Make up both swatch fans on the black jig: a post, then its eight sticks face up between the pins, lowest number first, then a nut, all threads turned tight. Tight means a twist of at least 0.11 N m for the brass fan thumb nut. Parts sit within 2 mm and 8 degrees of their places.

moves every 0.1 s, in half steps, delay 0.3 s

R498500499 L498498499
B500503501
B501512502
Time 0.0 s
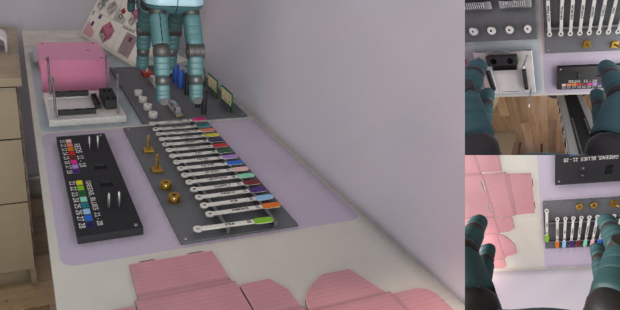C525 R487545399500600500468500595112t519434631i519566631m481566631r481434631e461501328 L464548507500600500532500405111t519566631i519434631m481434631r481566631e392503531

B501525504
B501537505
R493496512 B502547507
L494502508 B502555508
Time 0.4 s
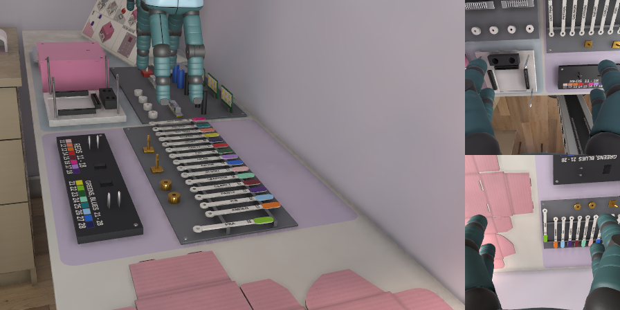C525 R486546403499600500467499594112t519434631i519566631m481566631r481434631e460501333 L462547511499600501533501406111t519566631i519434631m481434631r481566631e390503536

B502560509
B502561510
L497498498 B503561510
B502558509
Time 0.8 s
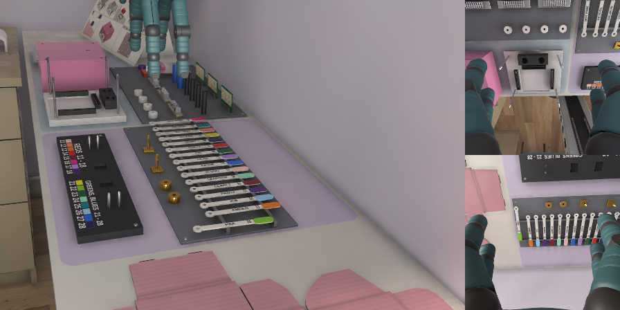C525 R479545429499600500465500594112t519434631i519566631m481566631r481434631e455501357 L453548536499600500535500406111t519566631i519434631m481434631r481566631e380503558

B502552508
B502544507
B502534505
B501522503
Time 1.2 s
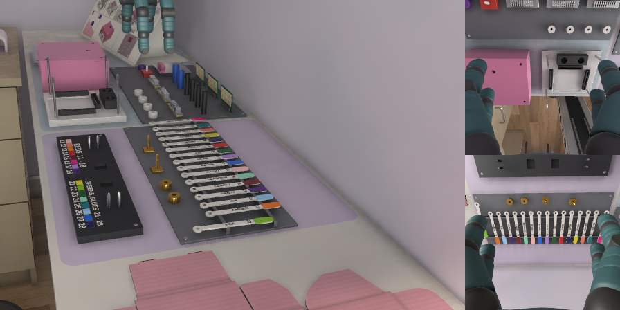C525 R471545457500600499462500593112t519434631i519566631m481566631r481434631e450501383 L442548563500600500538500407111t519566631i519434631m481434631r481566631e369503582

hold
hold
hold
hold
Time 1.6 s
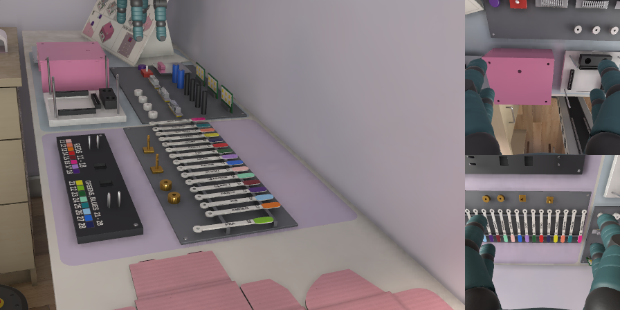C525 R467545468500600499461501592112t519434631i519566631m481566631r481434631e447501394 L437548574500600499539500408111t519566631i519434631m481434631r481566631e364503592

hold
hold
hold
hold
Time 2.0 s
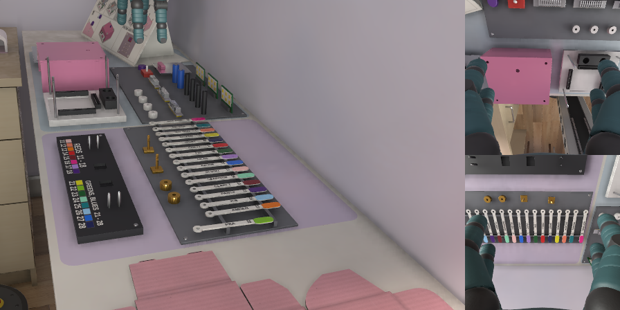C525 R468545466499600500461500592112t519434631i519566631m481566631r481434631e447501394 L438547572500600500539500408111t519566631i519434631m481434631r481566631e364503592

hold
hold
hold
hold
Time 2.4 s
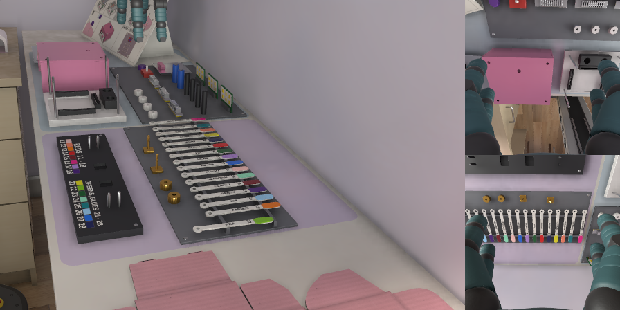C525 R468545467499600500461500592112t519434631i519566631m481566631r481434631e447501394 L438547572500600500539500408111t519566631i519434631m481434631r481566631e364503592

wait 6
R497500500
R492502507505496504500
R484508518511486509500
R468514534523476516500
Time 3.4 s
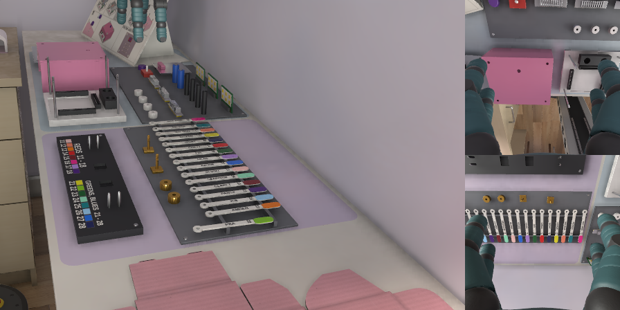C525 R468545467499600500461500592112t519434631i519566631m481566631r481434631e447501394 L438547573500600500539500408111t519566631i519434631m481434631r481566631e364503592

R453518552537464521500e502524494
R437516570552454528500e500528490
R425508586568446531500e500536487
R416494600585442531500e498542483
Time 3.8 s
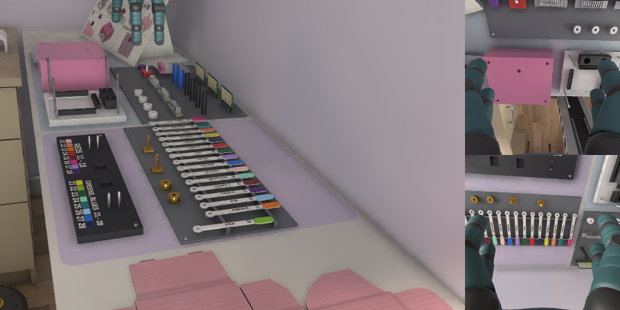C525 R464547471492599509452489587112t519434631i519566631m481566631r481434631e447503393 L438548573500600500539500408111t519566631i519434631m481434631r481566631e364503592

R414474608602446529500e496548482
R424450613615454525500e493552477
R443426611627470516500e488558473
R476404601635492507500e483562466
